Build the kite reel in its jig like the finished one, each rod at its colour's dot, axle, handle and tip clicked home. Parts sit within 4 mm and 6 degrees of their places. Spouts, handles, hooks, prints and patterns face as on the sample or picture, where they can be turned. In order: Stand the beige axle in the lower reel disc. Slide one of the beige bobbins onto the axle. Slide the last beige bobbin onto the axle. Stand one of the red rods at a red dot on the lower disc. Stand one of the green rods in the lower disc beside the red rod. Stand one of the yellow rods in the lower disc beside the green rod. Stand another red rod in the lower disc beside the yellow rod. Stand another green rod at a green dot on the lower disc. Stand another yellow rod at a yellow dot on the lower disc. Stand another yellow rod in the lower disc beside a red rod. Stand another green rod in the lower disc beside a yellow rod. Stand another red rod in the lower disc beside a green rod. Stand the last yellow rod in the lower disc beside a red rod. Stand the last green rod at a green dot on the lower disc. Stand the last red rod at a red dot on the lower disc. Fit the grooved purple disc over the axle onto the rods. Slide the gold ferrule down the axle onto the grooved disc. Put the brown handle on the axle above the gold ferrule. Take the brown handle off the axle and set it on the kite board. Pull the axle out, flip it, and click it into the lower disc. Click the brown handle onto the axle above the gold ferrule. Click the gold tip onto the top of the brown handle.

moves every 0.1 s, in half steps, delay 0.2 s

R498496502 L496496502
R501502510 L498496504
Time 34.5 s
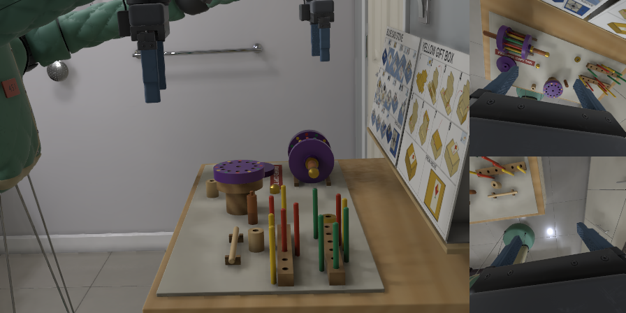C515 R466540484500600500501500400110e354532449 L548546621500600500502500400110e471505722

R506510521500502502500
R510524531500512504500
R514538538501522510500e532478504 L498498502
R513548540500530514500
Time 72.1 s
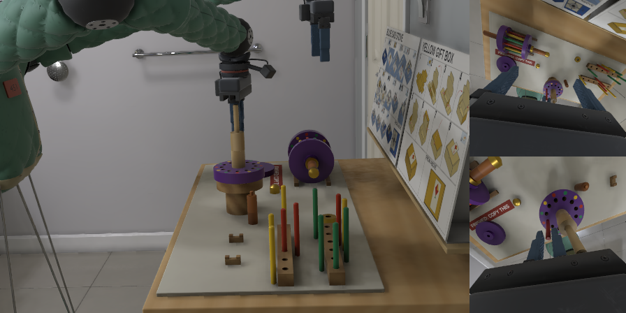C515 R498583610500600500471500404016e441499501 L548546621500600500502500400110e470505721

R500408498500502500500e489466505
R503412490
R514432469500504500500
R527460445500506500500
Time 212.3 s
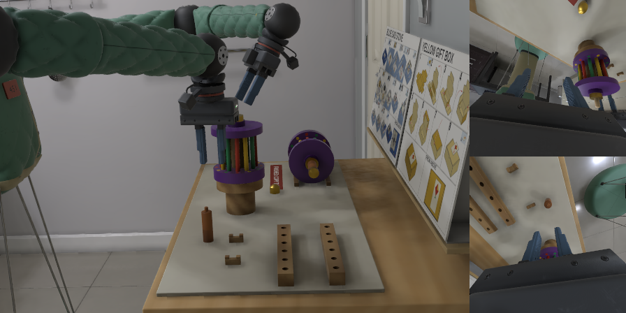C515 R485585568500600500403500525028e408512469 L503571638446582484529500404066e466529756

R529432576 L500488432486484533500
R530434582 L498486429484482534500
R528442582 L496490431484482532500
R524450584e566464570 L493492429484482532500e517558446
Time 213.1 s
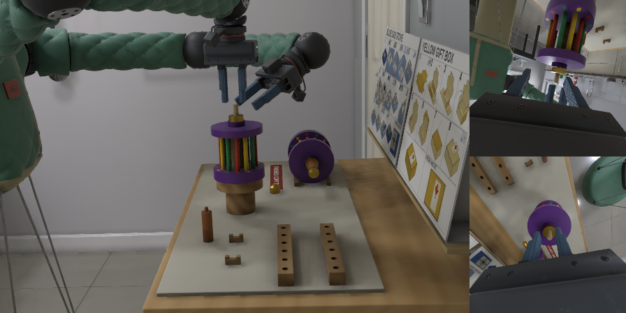C515 R497563599500600500403500525028e430494492 L502569607422542454551500414066e472549737

L471516472495496505500e500534482
L481508492e502518486
Le501510488
hold
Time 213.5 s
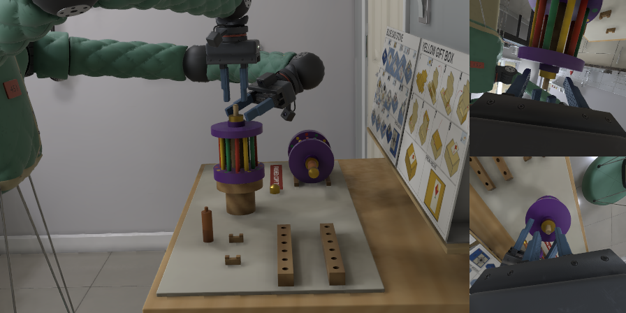C515 R497564600500600500403500525028e431494493 L496573600421534449554501416066e471556735

R498498504
hold
hold
hold
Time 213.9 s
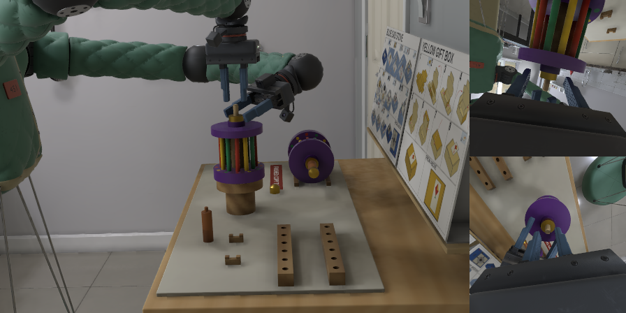C515 R497564600500600500403500525028e432494493 L496573600421534449555500416066e471556735

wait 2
R498510502 L498506502
R498524502 L498514502
R498530502 L496516502
R498528502 L496514502
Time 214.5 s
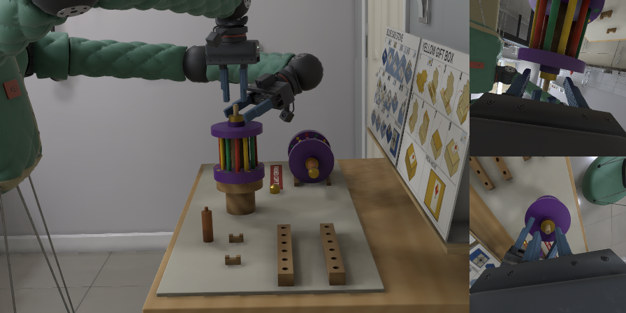C515 R497566600500600500403500525028e432495493 L496574600421534449555500416066e471557735

R496516502 L496508502
hold
hold
R500498502500498500472
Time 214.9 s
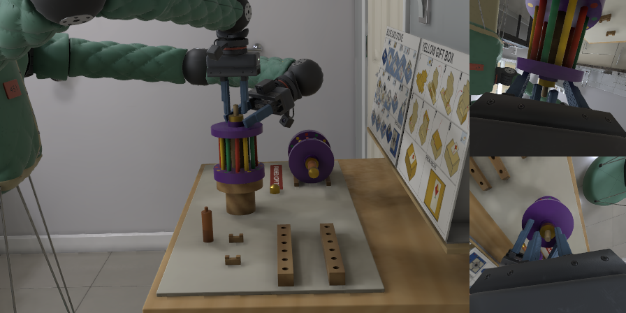C515 R497571600500600500403500525028e433497493 L496576600421534449555500416066e471558735

hold
hold
hold
hold
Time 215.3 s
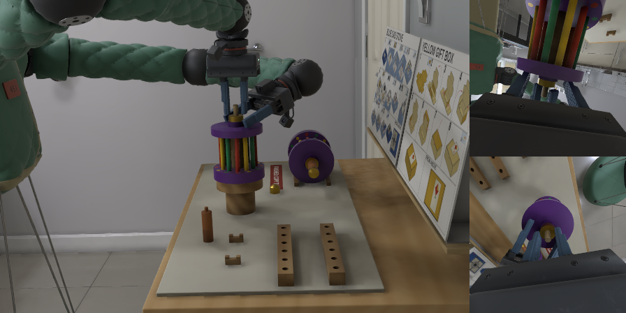C515 R497571600500600500403500524011e433498493 L496576600421534449555500416066e471558735

hold
hold
R498492502
R498488502
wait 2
R496484503 L496508502
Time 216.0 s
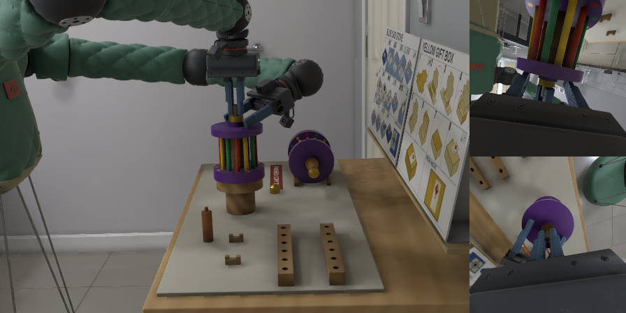C515 R497571600500600500403500524010e433498493 L496576600421534449555500416066e471558735

R496482503 L496510502
R498478504 L496512502
R498478502 L496514502
R498490502 L496516502
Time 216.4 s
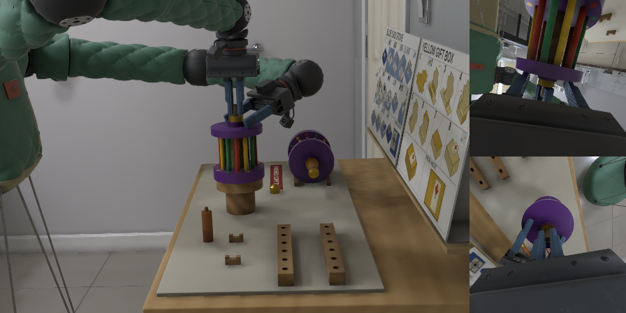C515 R497570600500600500403500524010e432497493 L496576600421533449554500416066e471559735

R500492502 L498518502
R500490502
R500490502 L498520502
hold
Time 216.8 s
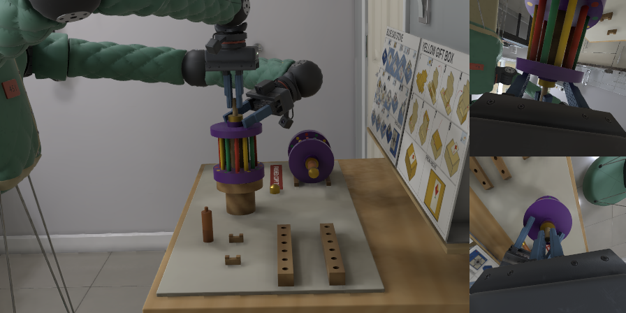C515 R497567600500600500403500524010e432496493 L496576600421533448554500416066e471560735

hold
hold
R500480502e505492509 L498514502
R500464502e503486510 L498510502
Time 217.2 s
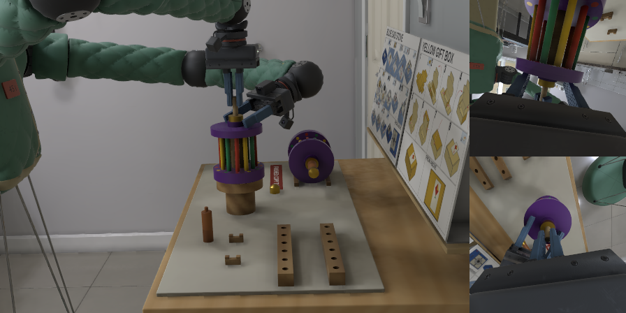C515 R497567600500600500403500524010e432496493 L496576600421532448554500416066e471560735

R498446502e499480510 L498506504
R496436502 L496504503
R496428502
R496428502
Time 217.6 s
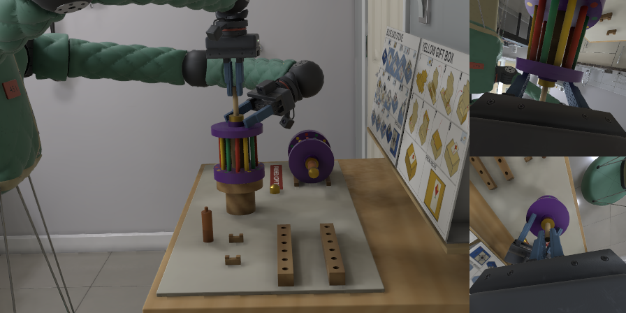C515 R497557600500600500403500524010e430492493 L496576600421533449554500416066e471559735

R498432504
R498432504e502478514 L498504502
R498434502e500476514
R498434502 L498502502
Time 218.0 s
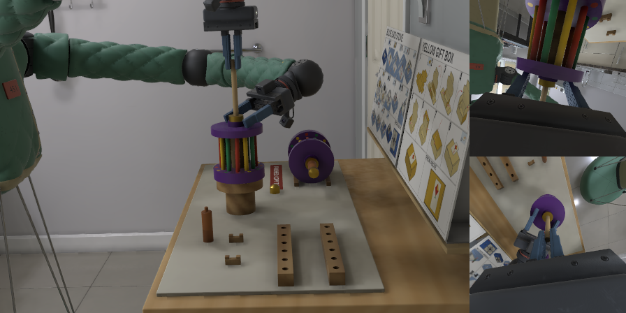C515 R497543600500600500403500524010e428486494 L496576600421534449555500416066e471559735

R498442502 L498492504
R498456502 L502482504
R498476500504500498500 L515470512498496498500e502488496
R496490498510502497500 L530468522496492498500e502486502
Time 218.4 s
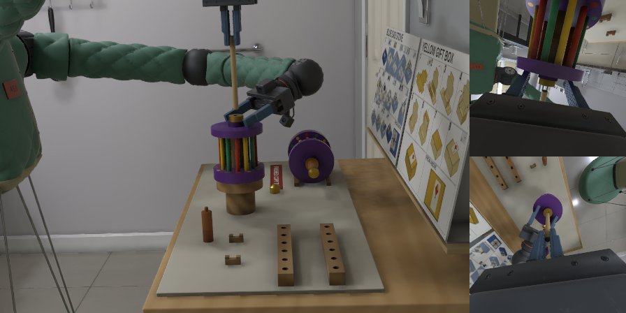C515 R497531600500600500403500524010e427482495 L497574600421534449555500416066e471558735

R495498491521502496500 L541468531496488498500
R494500487529500495500 L542466533494486497500
R494502481535500494500 L534466536492482497500
R494502481537500494500e466560446 L520468537492478499466
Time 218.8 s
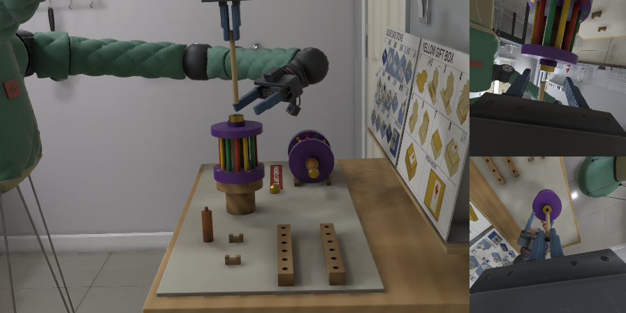C515 R497531598503599514403499525010e422488488 L505568605426534442561497421066e470554740

R494502485537500494500e466558450 L506472535492478499500
R494504487537500494500e468564452 L496474534492480497500
R496506485539500495500e465566453 L490474533492478497500
R496508485539498495500e465564457 L486476529492478497500
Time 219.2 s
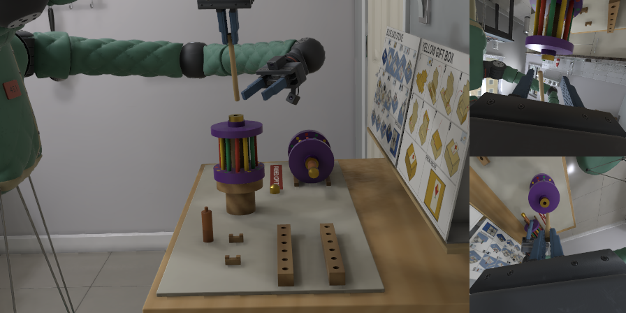C515 R496532594507591540403497524010e413500475 L507562612437531429572492432032e466555753

R496510485539500495500 L484476530492478497500
R495510487537500494500 L482476528492480497500
R495510487537500494500 L482476528492480497500
R495510489537500494500 L484476528490478497500
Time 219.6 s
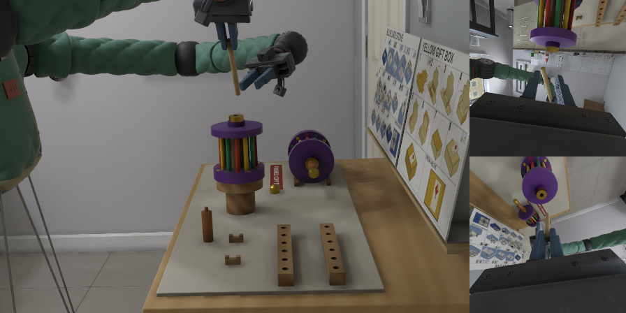C515 R495534591510576564403494523010e403513466 L504558618450528418582487445032e460555767

R495514489539500495500 L485474526490478499500e472504547
R495514491539500495500 L487472523492480499500e477498538
R497514492537500494500 L490466517492480497500
R497514492537500494500 L491466511492478497500
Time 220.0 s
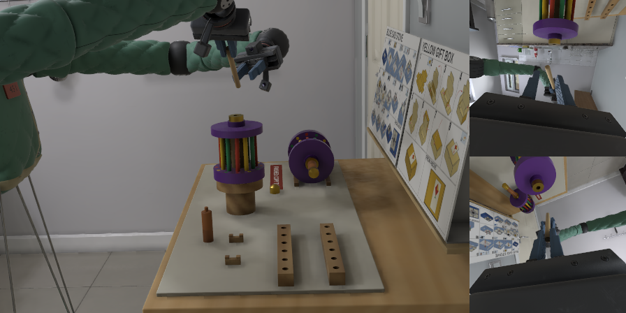C515 R495538588513555582402492521010e393525460 L502552623464524410590482459032e454555778

R497516494537500494500 L493462507492478497500
R497514496537500494500 L496458503492480497500
R496516498537500494500 L498462500492484497500
R496518498539500493500e492540497 L498470498494488499500
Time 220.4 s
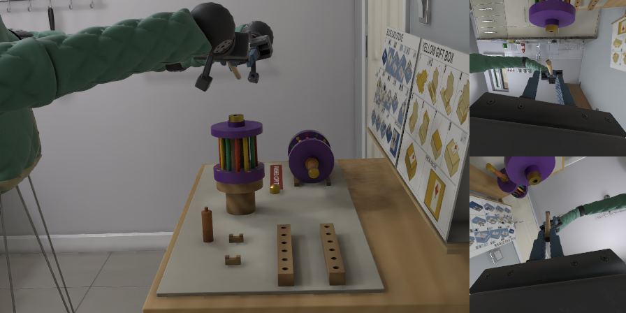C515 R495541586515531594402491519010e387534456 L501545624479519404594478475032e449553785

R498518500539500493500 L498482500498492500500
R498516500537500494500
R498516502537500494500
R498514504533500494500
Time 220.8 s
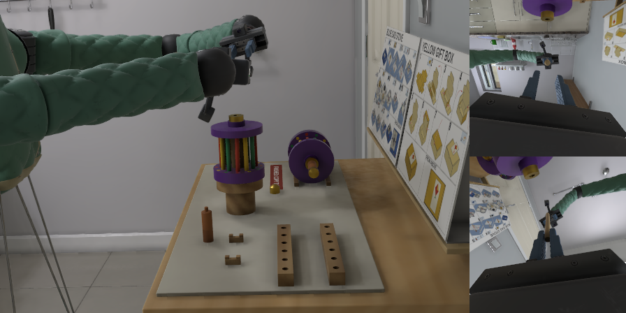C515 R494546585516503599402491516010e384542455 L501541624485518403596478481032e448550787

R498510504525500495500 L498498502
R498504502516500498500
R498498502508500499500
hold
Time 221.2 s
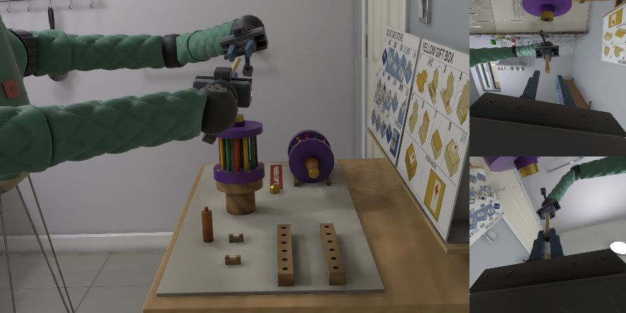C515 R495548585516484597401491515010e384549456 L501541624485518403596478481032e448551787

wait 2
R498498502
hold
L498498502
hold
L498498502
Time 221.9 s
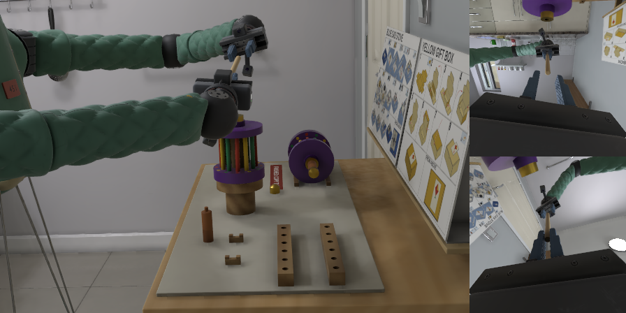C515 R495549585516483597401491515010e385549456 L501542624485518403596478481032e448551787

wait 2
L497498494
L494500483
L493504473498500500500
L493504471
L493504473
